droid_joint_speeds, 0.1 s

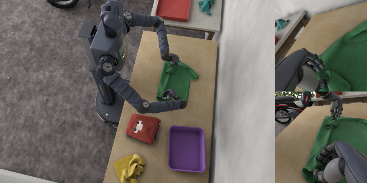R joints 66 28 -93 57 131 -80 -54, 460 -118 824, -67 1 -74, 8 100 -5, 27, tips 15 26 124, 21 67 125, 4 68 125, -13 68 122, -28 70 109. L joints 53 36 -83 107 26 -105 124, 489 191 821, 3 -2 -100, -58 -82 0, 25, tips 15 -27 124, 21 -66 125, 4 -67 125, -12 -67 121, -28 -69 109. Torso joints 718. Base. Camera 469 -887 2382, -13 43 -89, 97 24 -2

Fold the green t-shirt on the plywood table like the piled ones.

[0.04, 0.01, 0.02, 0.02, -0.02, 0.01, 0.00, 0.72, 0.000, 0.000, 0.000, 0.000, 0.000, 0.000, 0.000, 0.000, 0.000, 0.000, 0.000, 0.000, 0.000, 0.000, 0.000, 0.04, 0.05, 0.01, 0.08, 0.02, 0.01, -0.07, 0.74, 0.000, 0.000, 0.000, 0.000, 0.000, 0.000, 0.000, 0.000, 0.000, 0.000, 0.000, 0.000, 0.000, 0.000, 0.000, 0.001, 0.000, 0.000, 0.00]
